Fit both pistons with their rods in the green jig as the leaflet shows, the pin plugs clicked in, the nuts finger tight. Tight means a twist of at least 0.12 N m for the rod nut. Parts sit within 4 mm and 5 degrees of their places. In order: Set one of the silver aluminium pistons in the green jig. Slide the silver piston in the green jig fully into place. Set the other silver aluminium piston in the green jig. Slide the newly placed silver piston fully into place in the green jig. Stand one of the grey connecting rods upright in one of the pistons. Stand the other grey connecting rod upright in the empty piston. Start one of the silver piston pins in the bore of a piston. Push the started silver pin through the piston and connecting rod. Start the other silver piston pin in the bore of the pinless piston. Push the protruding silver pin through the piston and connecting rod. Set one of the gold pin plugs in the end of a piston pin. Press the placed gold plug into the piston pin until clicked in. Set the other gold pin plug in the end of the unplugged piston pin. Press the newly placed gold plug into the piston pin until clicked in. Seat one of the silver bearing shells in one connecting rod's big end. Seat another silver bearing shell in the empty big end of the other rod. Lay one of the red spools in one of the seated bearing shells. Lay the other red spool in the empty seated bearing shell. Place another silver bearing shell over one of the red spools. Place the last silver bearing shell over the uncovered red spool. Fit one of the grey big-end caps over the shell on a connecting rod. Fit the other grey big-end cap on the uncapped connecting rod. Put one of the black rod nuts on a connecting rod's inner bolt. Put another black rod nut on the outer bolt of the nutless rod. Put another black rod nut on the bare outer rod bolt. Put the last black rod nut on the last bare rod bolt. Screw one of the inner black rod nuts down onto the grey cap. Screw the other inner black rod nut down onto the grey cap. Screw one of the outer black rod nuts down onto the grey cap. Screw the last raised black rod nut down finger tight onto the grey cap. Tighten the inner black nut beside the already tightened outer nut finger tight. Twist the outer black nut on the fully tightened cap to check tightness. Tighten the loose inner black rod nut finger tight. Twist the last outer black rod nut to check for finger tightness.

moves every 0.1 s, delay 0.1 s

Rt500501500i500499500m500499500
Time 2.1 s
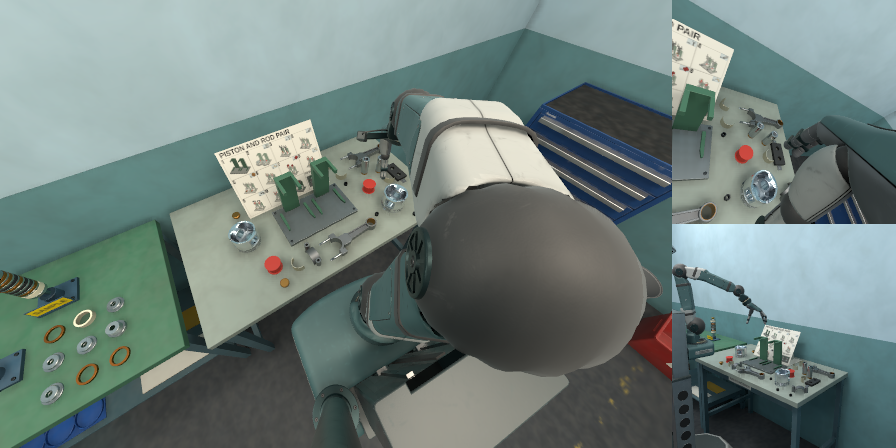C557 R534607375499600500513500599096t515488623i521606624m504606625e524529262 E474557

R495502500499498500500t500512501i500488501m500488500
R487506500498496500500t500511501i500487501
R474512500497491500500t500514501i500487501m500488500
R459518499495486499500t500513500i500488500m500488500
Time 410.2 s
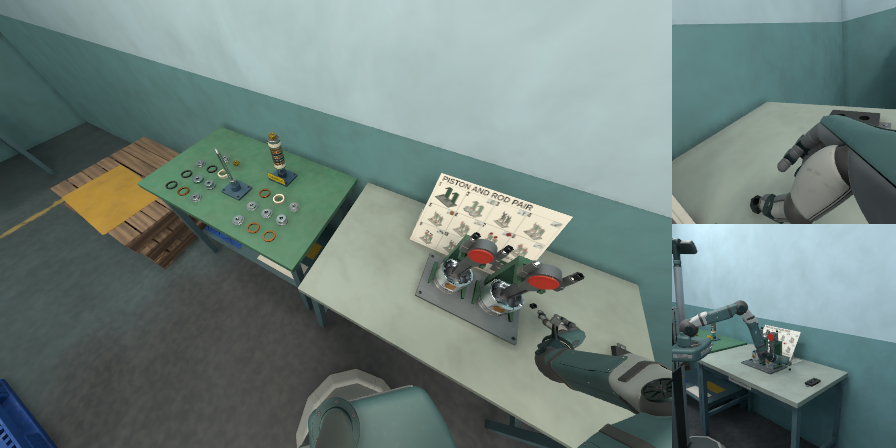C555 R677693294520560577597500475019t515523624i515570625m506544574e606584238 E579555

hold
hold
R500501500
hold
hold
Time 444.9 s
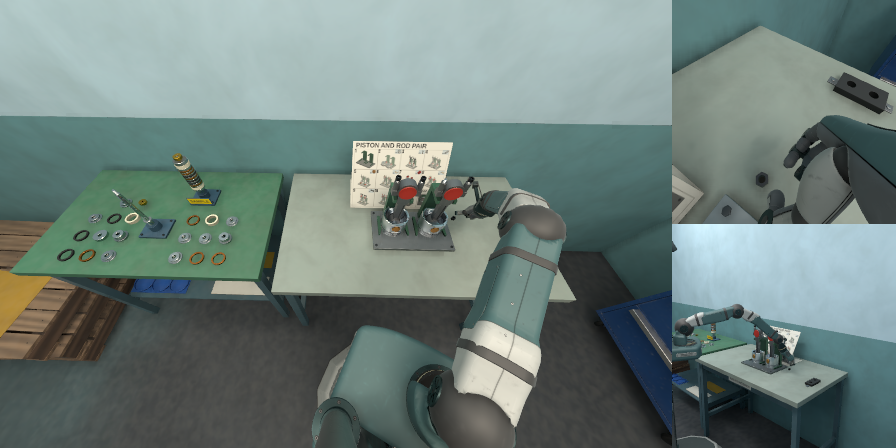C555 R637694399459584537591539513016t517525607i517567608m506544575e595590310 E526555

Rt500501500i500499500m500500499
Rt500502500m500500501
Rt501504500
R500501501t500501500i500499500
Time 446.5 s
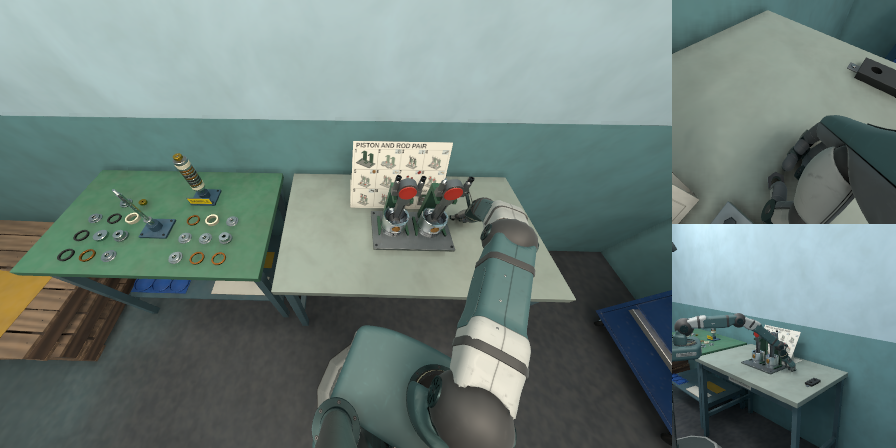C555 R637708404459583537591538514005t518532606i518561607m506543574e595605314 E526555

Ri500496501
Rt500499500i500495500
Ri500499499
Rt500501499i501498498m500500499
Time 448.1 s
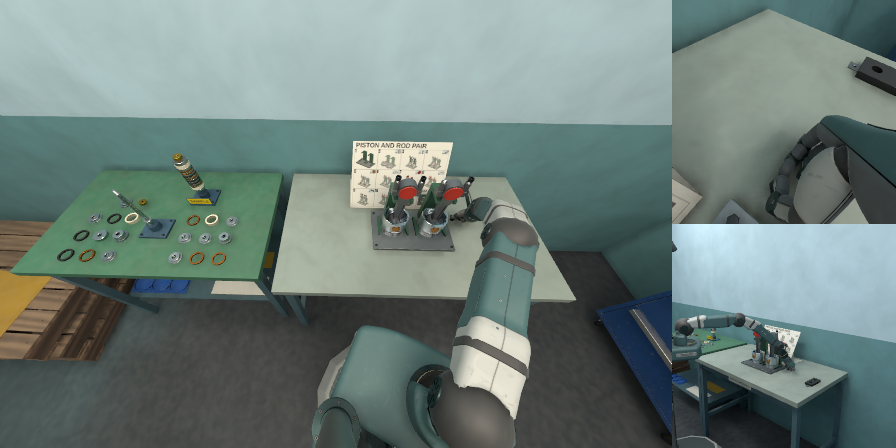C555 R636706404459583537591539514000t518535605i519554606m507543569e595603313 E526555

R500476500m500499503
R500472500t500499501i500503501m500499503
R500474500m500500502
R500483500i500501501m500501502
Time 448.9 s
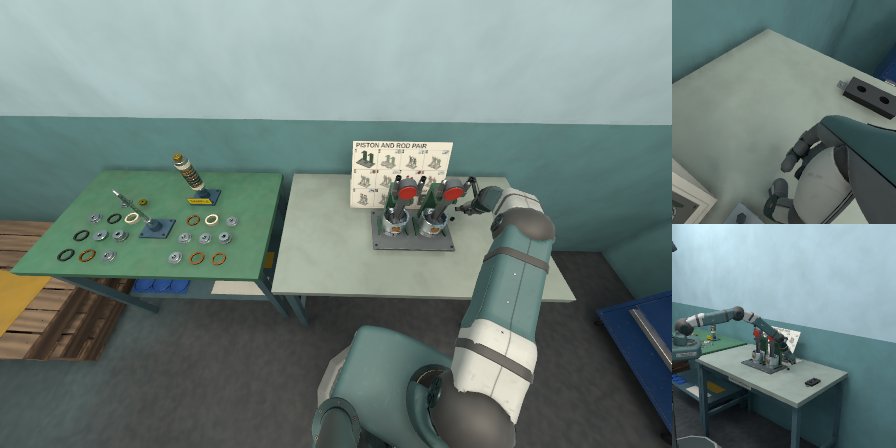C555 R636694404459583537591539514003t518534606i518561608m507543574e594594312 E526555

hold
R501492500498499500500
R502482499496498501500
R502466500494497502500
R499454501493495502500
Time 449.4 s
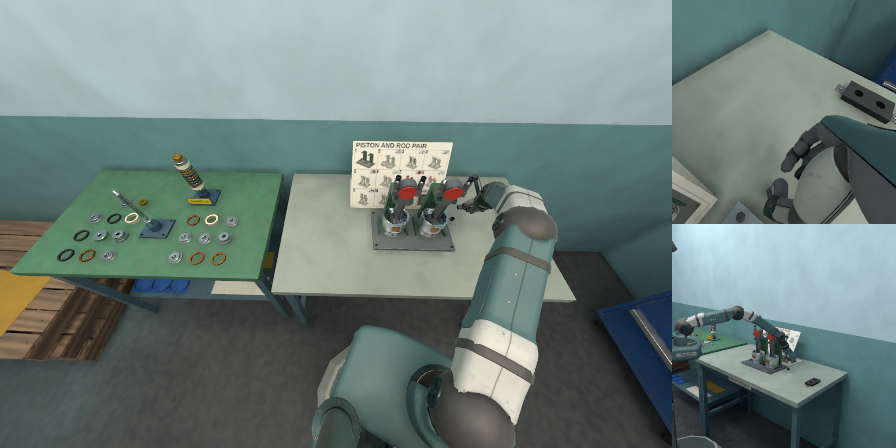C555 R637687403457584532590541514004t518534606i518561608m507543574e594591311 E526555

R491444503492492502500
R482438505492489502500
R472437508493488501500
R464440509494487500500
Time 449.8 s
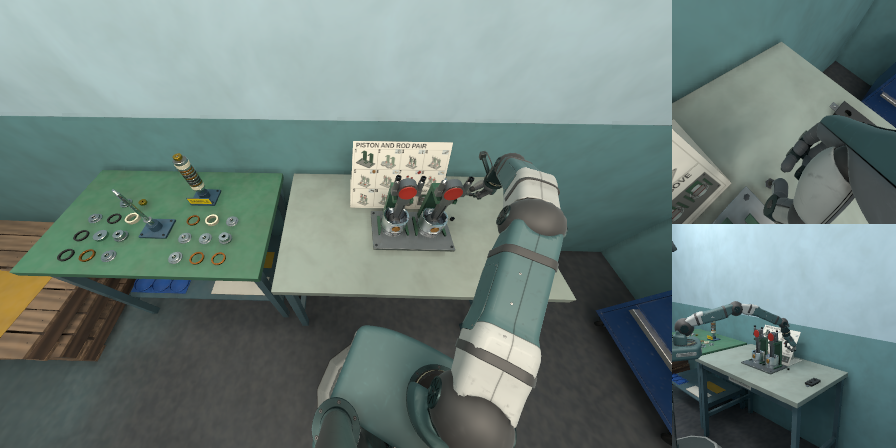C555 R631663405452586517587544521004t518534606i518561608m507543574e590584310 E526555

R457444507497486499500
R453447504500487498500
R449450499504487496500
R446454495507486495500
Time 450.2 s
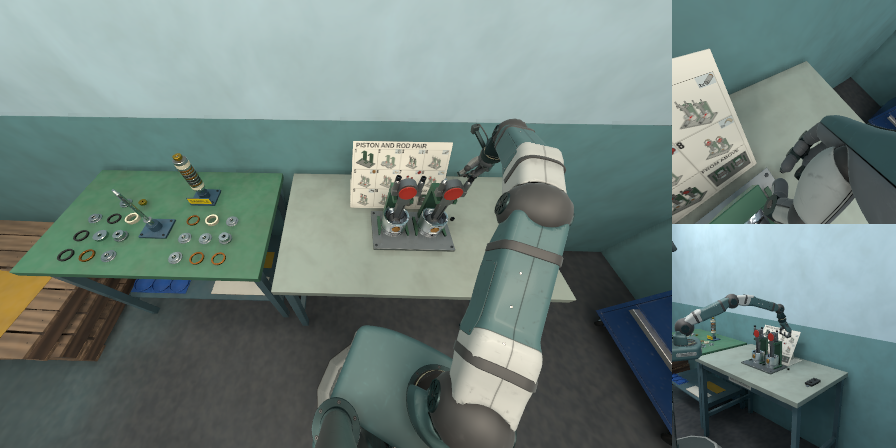C555 R612641406453588508583542538004t518534606i518561608m507543574e580569307 E526555

R444457491510486494500
R444459489511487494500
R448464488511488495500
R455470488509490496500
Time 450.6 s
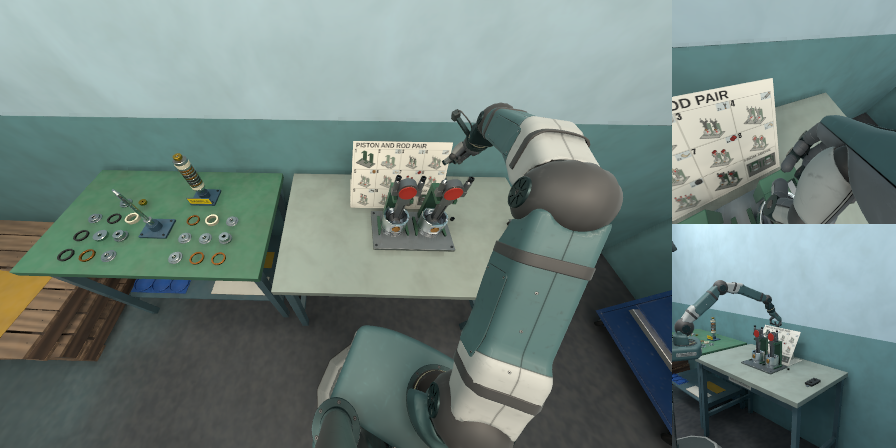C555 R591624402458590513577527558004t518534606i518561608m507543574e568549293 E526555

R467478491507493497500
R477485494505495498500
R488493498
R495498500
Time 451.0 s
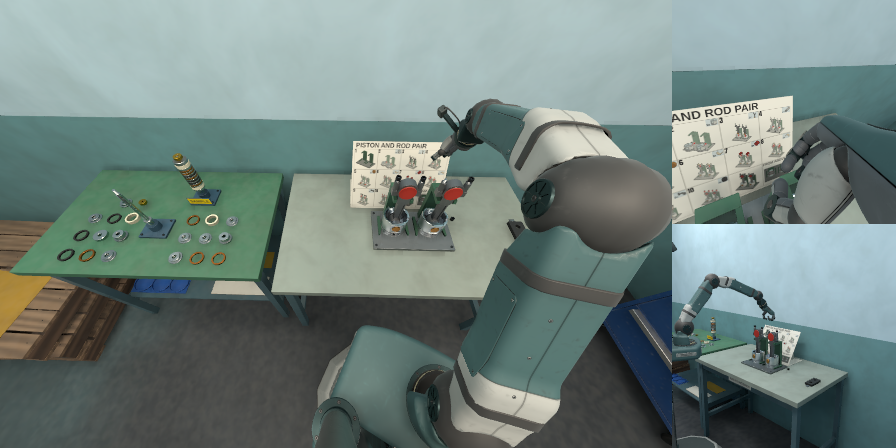C555 R581617399460590517573520566004t518534606i518561608m507543574e563542286 E526555

R499501501500500500500
hold
hold
hold
Rt500497505i498504506
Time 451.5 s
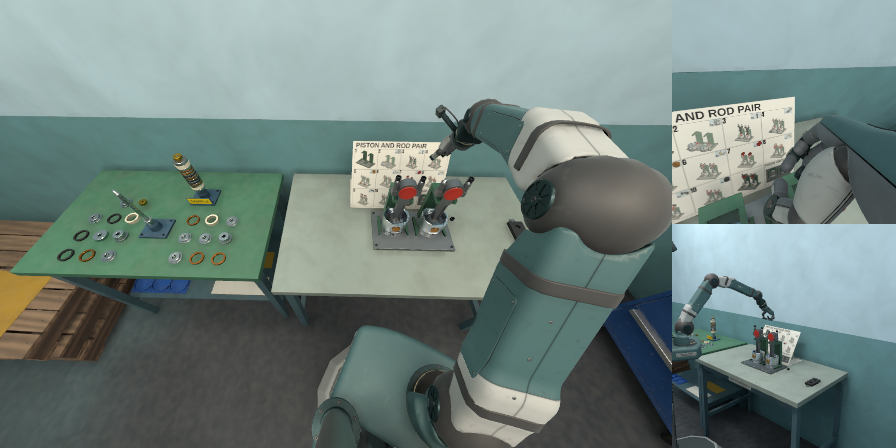C555 R580618399460590517573520566004t518534606i518561608m507543574e563542286 E526555

Rt500485515i497518516
Rt501467518i497534516
Rt498462512i499535509
Rt498470503i500526500
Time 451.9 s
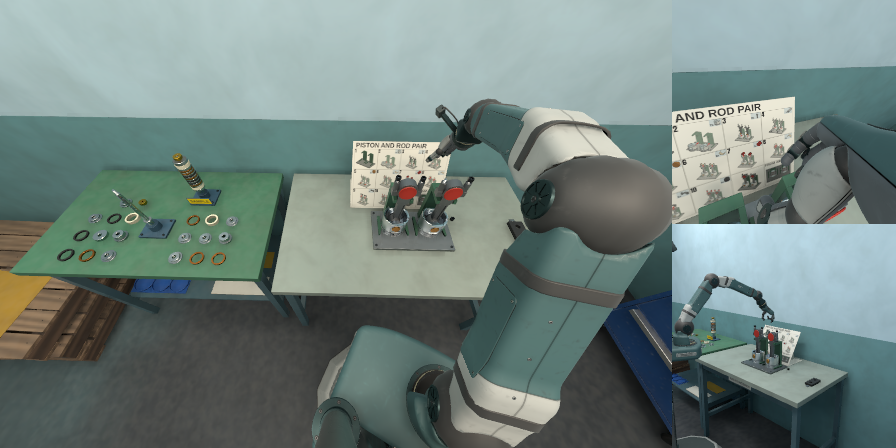C555 R580618399460590517573520566049t518504625i515593626m507543574e563542286 E526555

Rt497484498
Ri500505499
hold
Rt500498500
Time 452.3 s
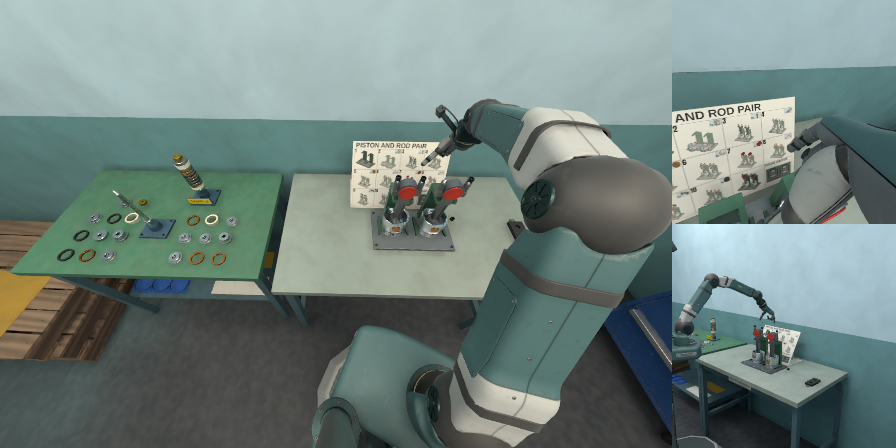C555 R580618399460590517573520566071t515489623i515606624m507543574e563542286 E526555

Rt500499500
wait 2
B500500495
B500500485
B500500473
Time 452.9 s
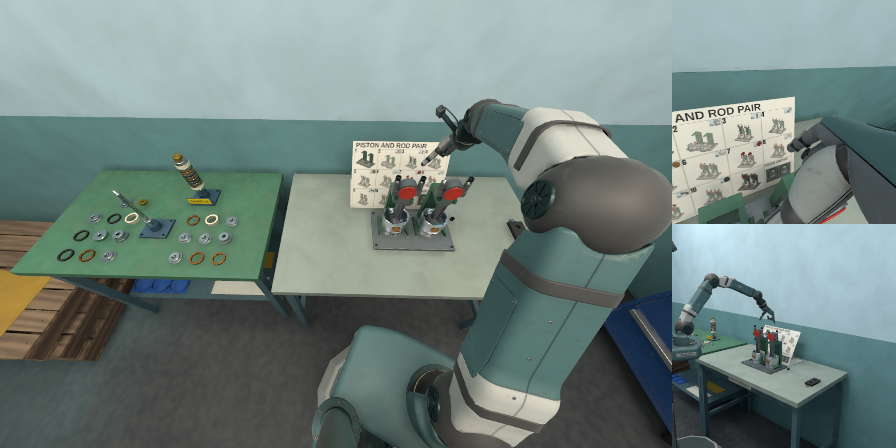C555 R581618399460590517573520566072t515488623i515605624m507543574e564542286 E526555

R501500499 B500500462
R501499499 B500500452
R501499500 B500500443
R501500500 B500500435
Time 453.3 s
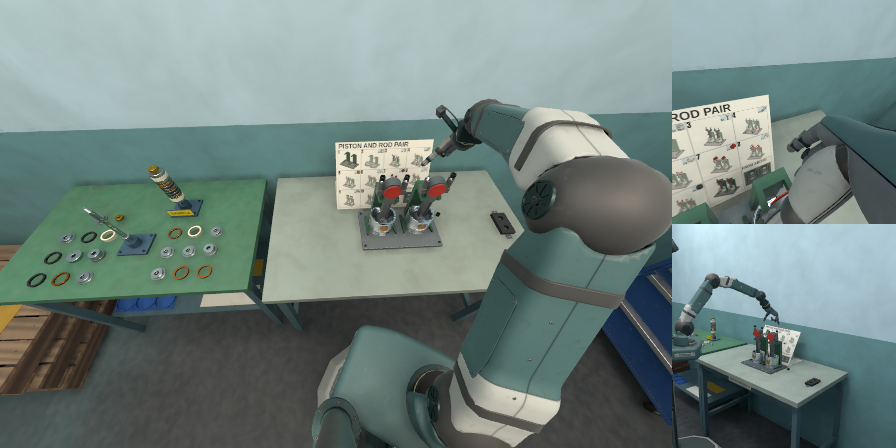C555 R581617399461590517573520566072t515488623i515605624m507543574e565542285 E526555

B500500429
R501500499 B500500423
B500500419
B500500416
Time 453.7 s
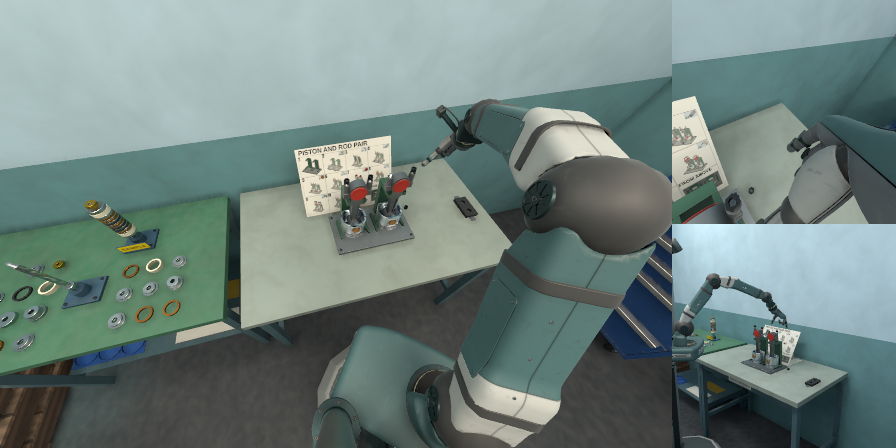C555 R581618399461590517573520566072t515488623i515605624m507543574e565542285 E526555

B500500415
B500500416
R501500500 B500500418
B500500421
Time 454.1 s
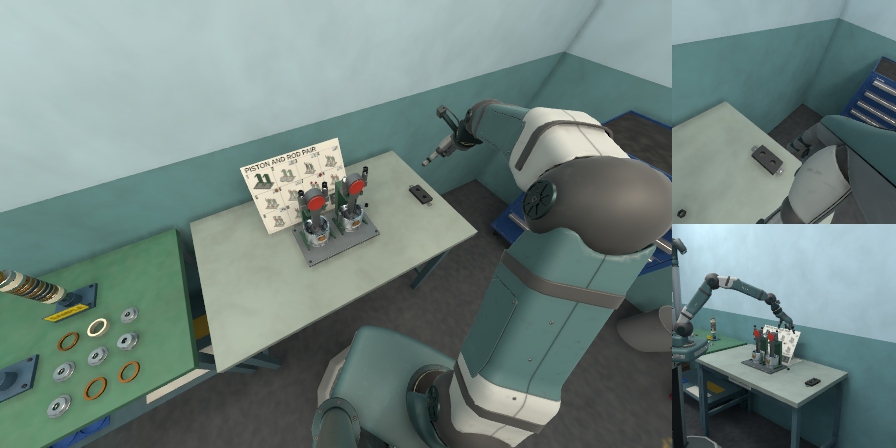C555 R581618399461590517573520566072t515488623i515605624m507543574e565542285 E526555

B500500426
B500500433
R499499500 B500500441
B500500449
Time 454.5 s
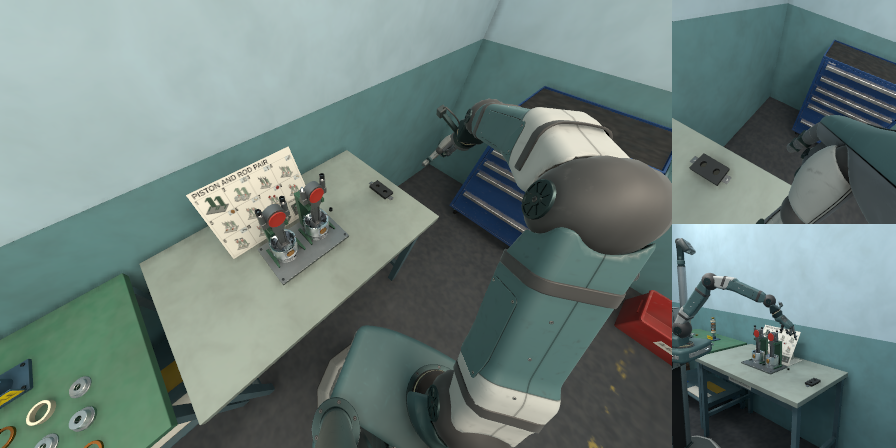C555 R581618399461590517573520566072t515488623i515605624m507543574e564542285 E526555

B500500459
R500500500 B500500470
B500500481
R499500500
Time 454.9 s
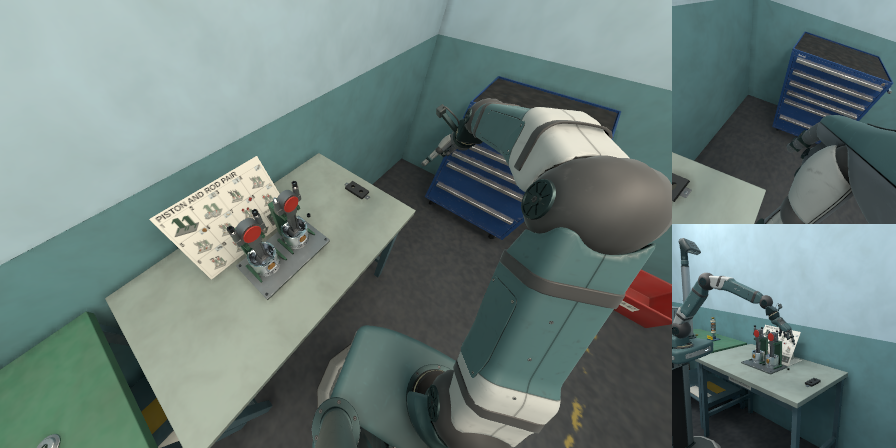C555 R581618399460590517573520566072t515488623i515605624m507543574e563542286 E526555

R499500500 B505500498
B513500501
B523500501
R501502502 B533500501
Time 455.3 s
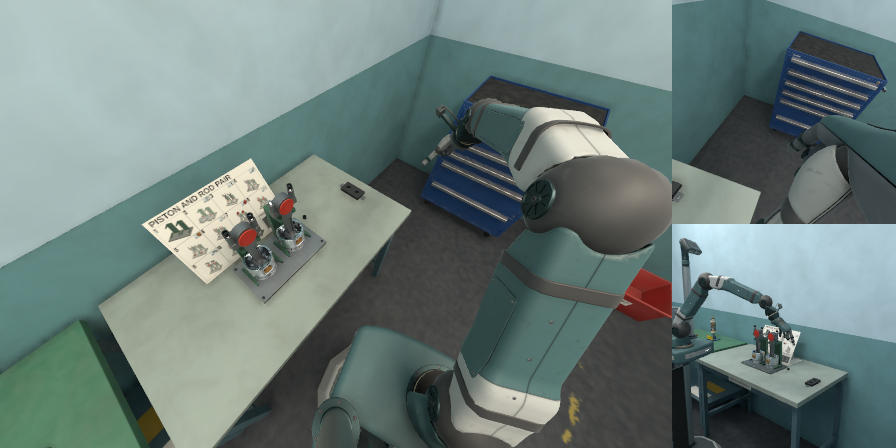C555 R581617399460590517573520566072t515488623i515605624m507543574e564542288 E526555

B542500500
B550500500
B557500500
B563500500
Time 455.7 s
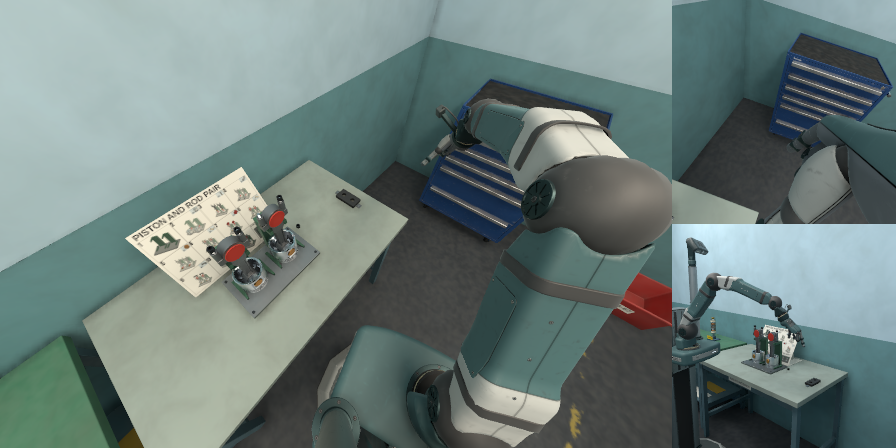C555 R580617399460590517573520566072t515488623i515605624m507543574e565542289 E526555

B568500500
B572500500
B573500500
B573500499
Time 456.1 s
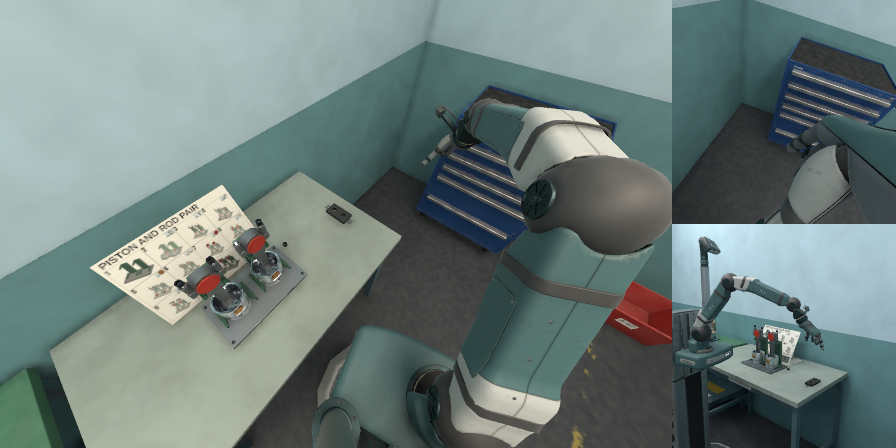C555 R580618399460590517573520566072t515488623i515605624m507543574e565542289 E526555

B572500499
B570500500
B567500500
B562500500
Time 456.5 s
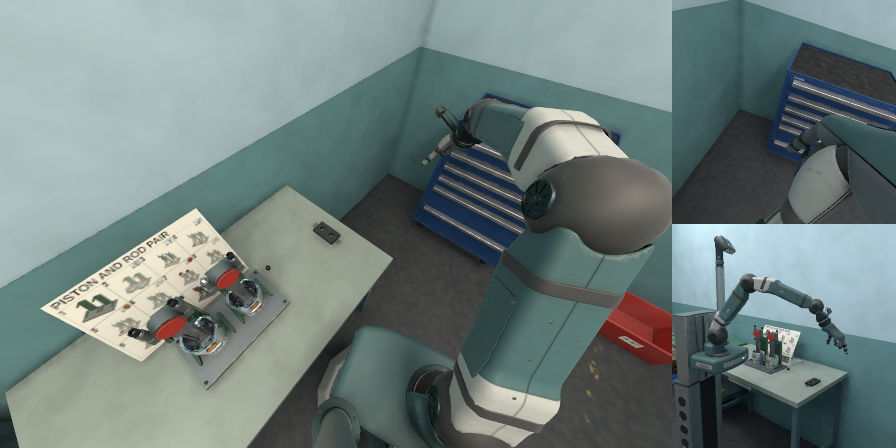C555 R580618399460590516573520566072t515488623i515605624m507543574e564542288 E526555

B556500500
B549500500
B541500500
B531500500
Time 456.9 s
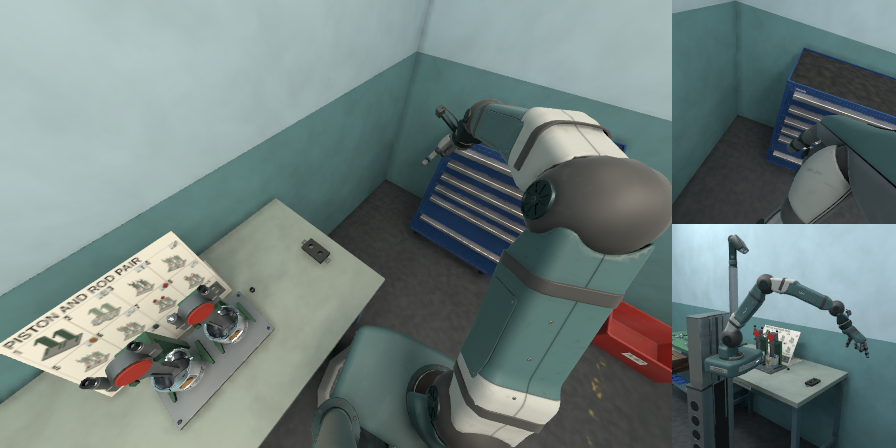C555 R580618399460590516573520566072t515488623i515605624m507543574e564542287 E526555

B522500500
B512500500
B504500502
B500500509
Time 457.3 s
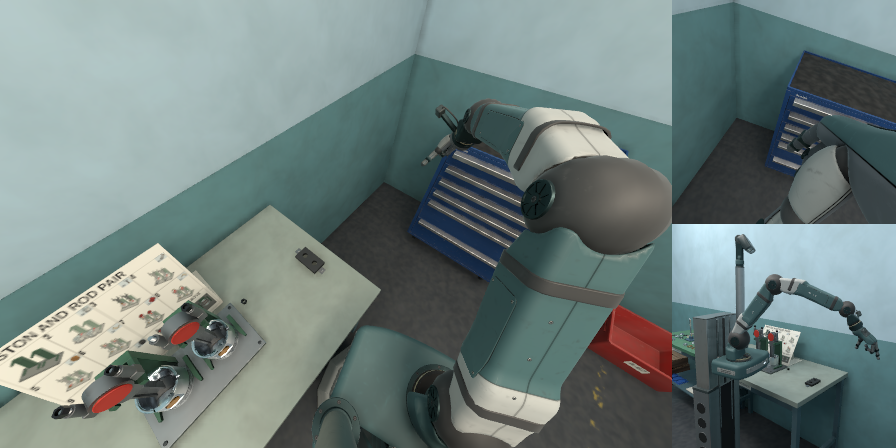C555 R580618399460590516573520566072t515488623i515605624m507543574e563542285 E526555

B499500520
B500500533
R499500501 B500500544
B500500553
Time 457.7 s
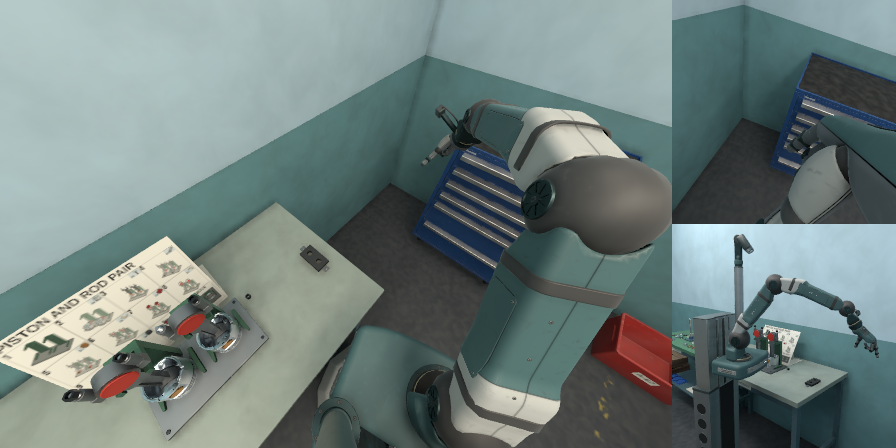C555 R580618399460590517573520566072t515488623i515605624m507543574e562542286 E526555

R499500500 B500500561
B500500569
R499500500 B500500575
B500500580
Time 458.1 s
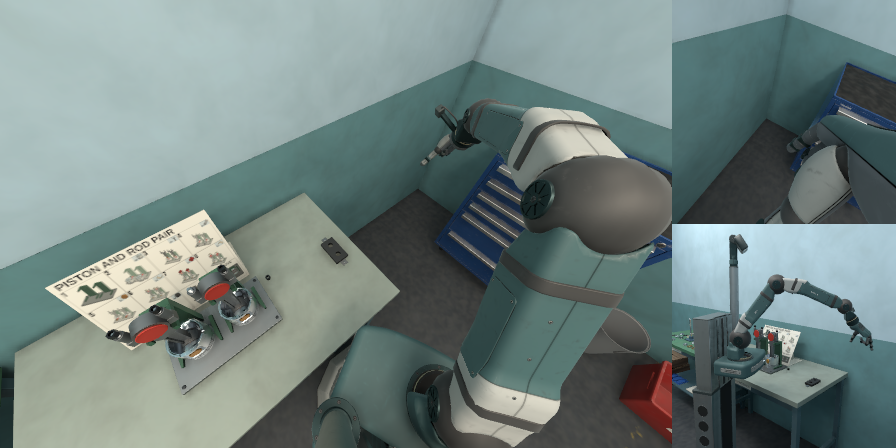C555 R580618399460590517573520566072t515488623i515605624m507543574e561542286 E526555

B500500583
B500500585
B500500585
B500500583
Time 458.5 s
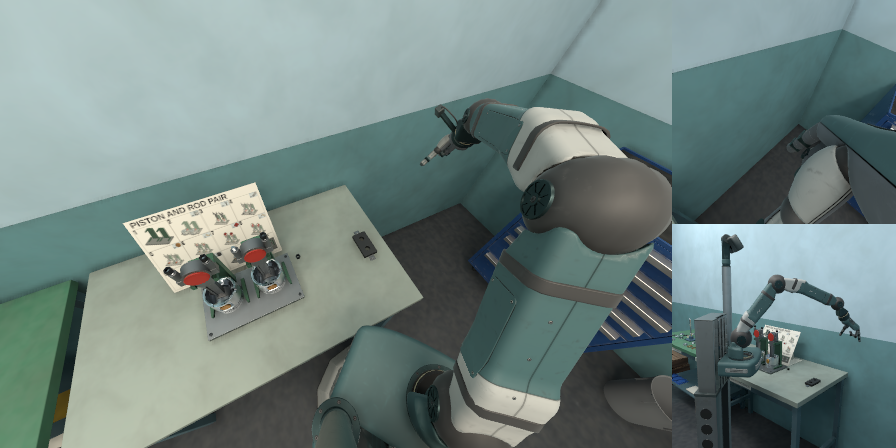C555 R580618399460590516573520566072t515488623i515605624m507543574e561542286 E526555

B500500580
B500500576
B500500571
B500500563
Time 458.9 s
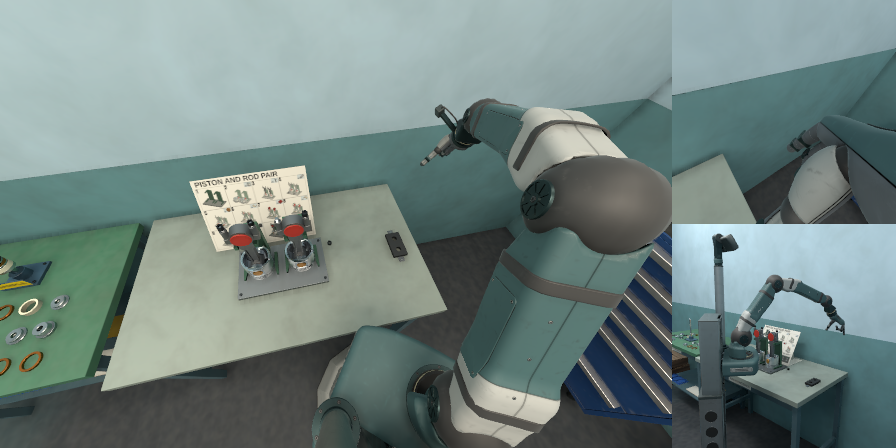C555 R580618399460590516573520566072t515488623i515605624m507543574e562542286 E526555

B500500554
R501500500 B500500545
B500500535
R501500500 B500500524
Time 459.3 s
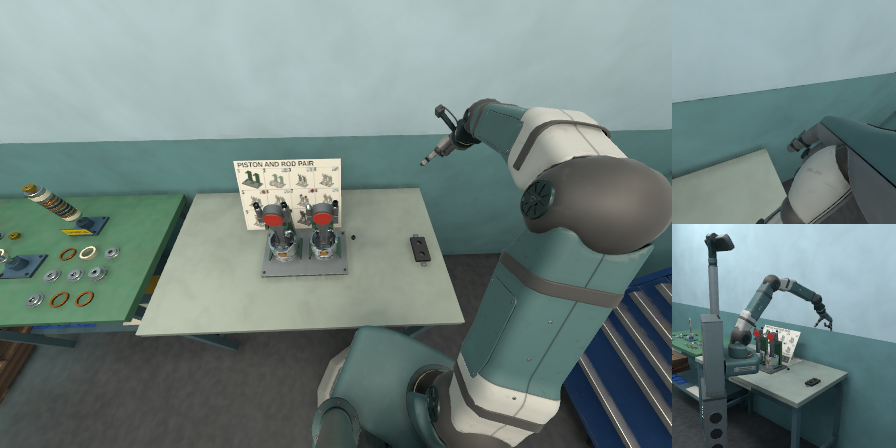C555 R580618399460590517573520566072t515488623i515605624m507543574e562542286 E526555

R501500499 B500500512
R502500499
hold
hold
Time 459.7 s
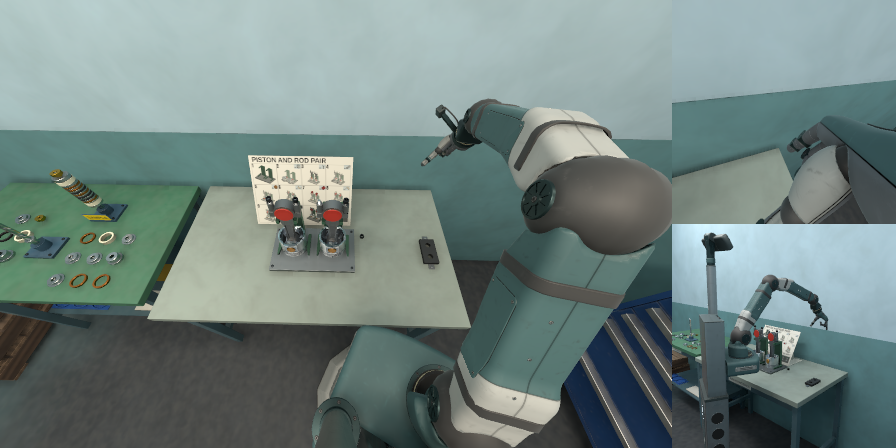C555 R581618399460590517573520566072t515488623i515605624m507543574e563542286 E526555

hold
hold
hold
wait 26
R496507498500499499500t500517502i500489502
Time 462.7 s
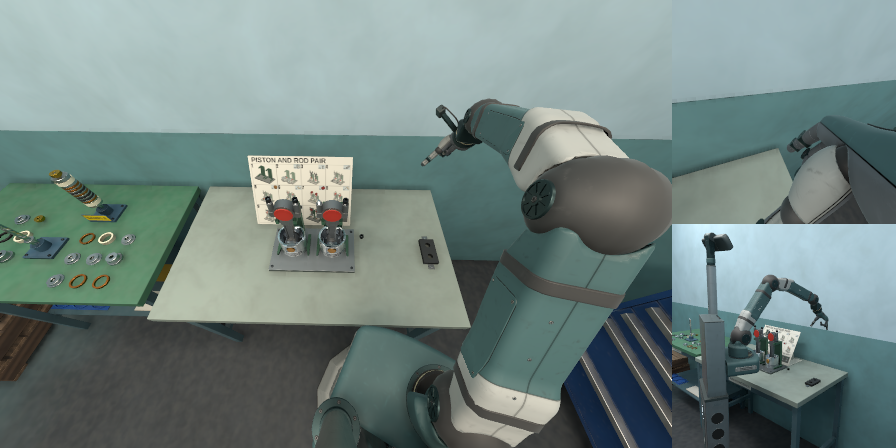C555 R581618399460590517573520566072t515488623i515605624m507543574e563542286 E526555

R491515495501497499500
R482528492501494498500t500515501i500487501
R475539489501492497500t500510500i500490500
R468550486502490496500t500511500i500490500
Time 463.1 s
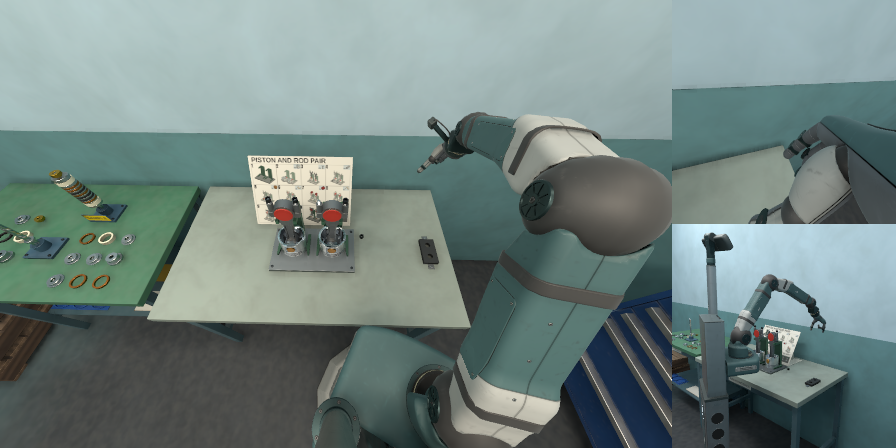C555 R574628396462591515568517571046t515506625i515590626m507543574e561542286 E526555

R465555485503489496500t500513500i500490500
R462558483502488496500t500511500i500490500
R462559483502488496500t500509500i500490500
R462560483503487496500t500499500i500496500
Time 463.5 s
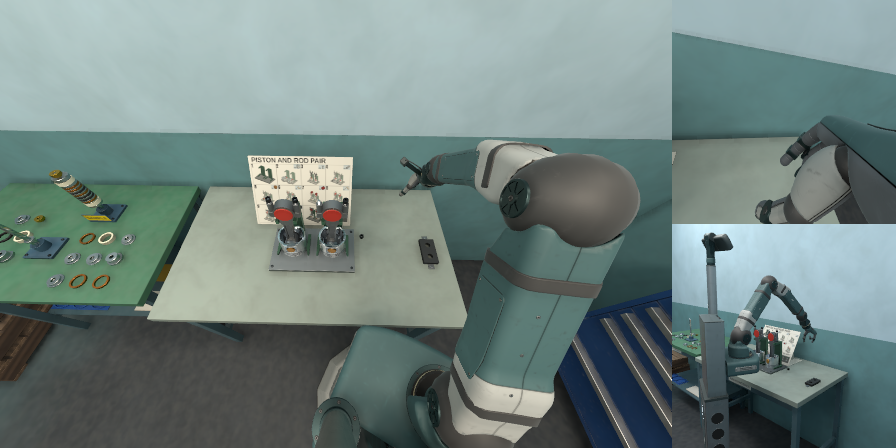C555 R560651390465593512556511582026t515519625i515578626m507543574e558544290 E526555

R462559484503487496500t500503499i500494499m500500499
R462558483503487496500t500503500i500495500m499500500
R462558483503487496500t500503499i500495499
R465553485503488496500t500506499i501493499m500500498
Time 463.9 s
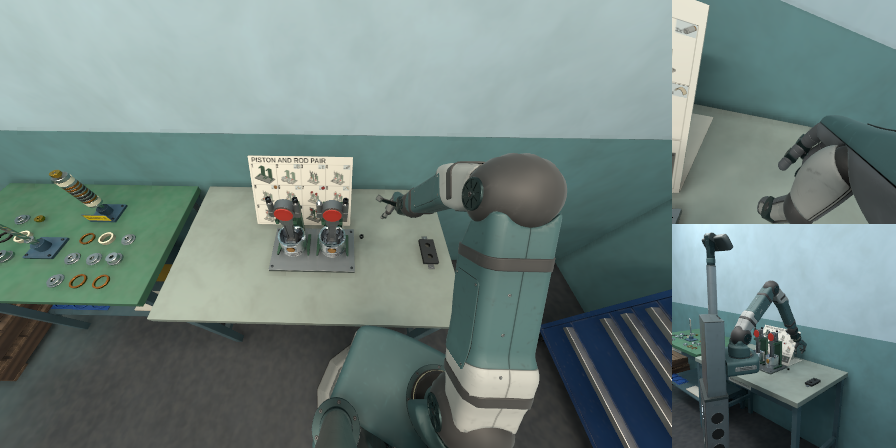C555 R545676383469595510541504591021t515522624i515572626m506543574e553553300 E526555

R470546487502490497500t500501500i500498500m500500501
R477533490502493498500t500504499i500495499m500500499
R484522493501495499500t500500501i499500500m500500502
R492510497t500499500i500502500
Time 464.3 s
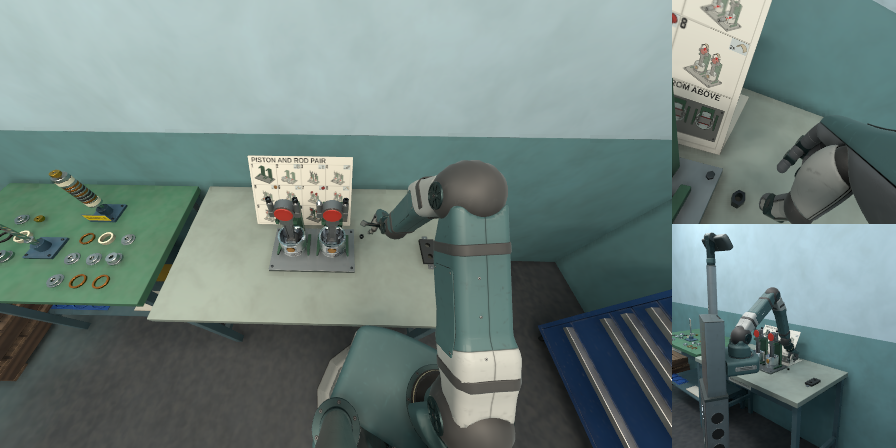C555 R536690378471595509530500595015t515525624i515567625m506543573e548561308 E526555

R497504499
Rt500499500
hold
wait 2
R500499500
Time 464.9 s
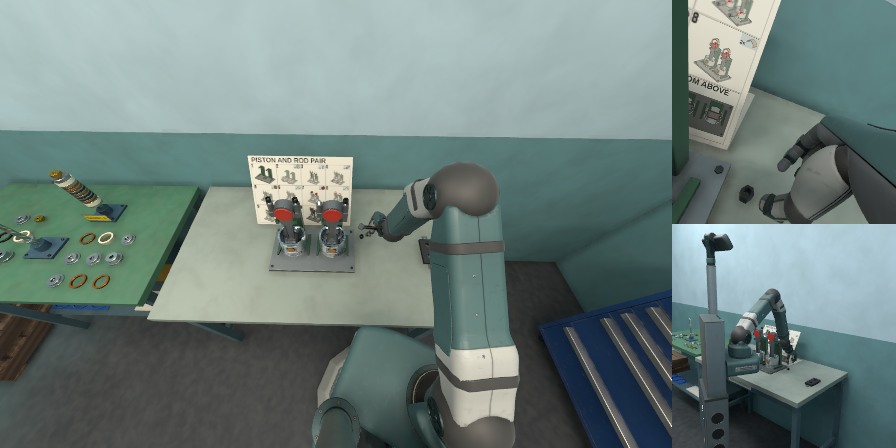C555 R535691378471595508530500595018t515523624i516570625m506543574e547562308 E526555

hold
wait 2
R495507501501499500500
R491516502501498500500
R488525502500498500500
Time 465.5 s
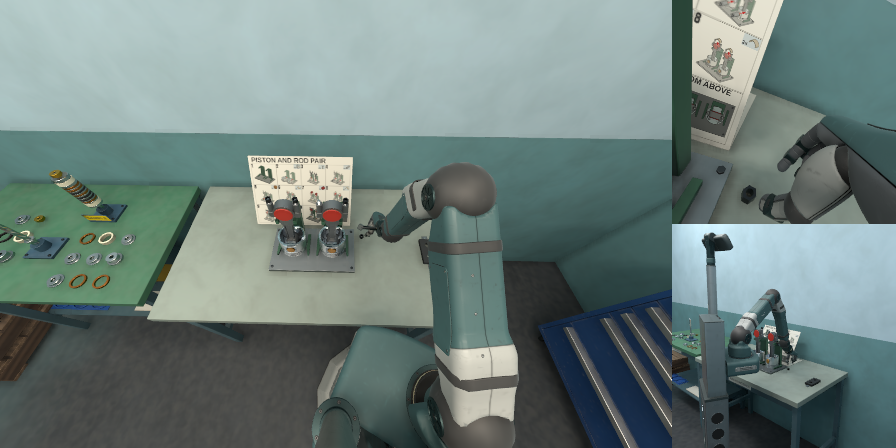C555 R533694379471595509528500596018t515523624i516570625m506543574e546565310 E526555

R488528503500498500500
R491526502
R496522501500499500500
R499513500
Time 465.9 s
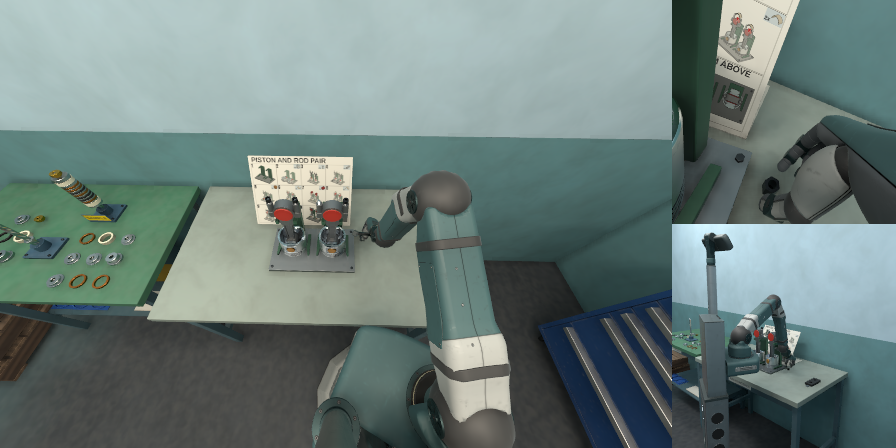C555 R529705379471595508526500597018t515523624i516570625m506543574e544573315 E526555

hold
hold
Rt500504500i500497500
hold
Rt500504500i499497500
